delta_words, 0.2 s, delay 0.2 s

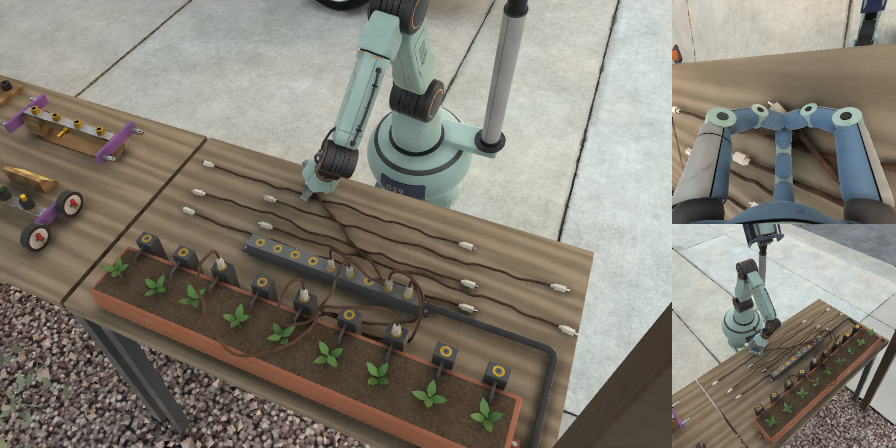R -100 1044 1013, -30 81 49, 43 58 -69, 0, tips 0 -7 131, 7 4 131, -8 4 131. Base. Camera 1908, -3 77 64, 100 3 0

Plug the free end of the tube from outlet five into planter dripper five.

R right 10 away 14 tipaway 0 close 1t500503501i497498501m503499501
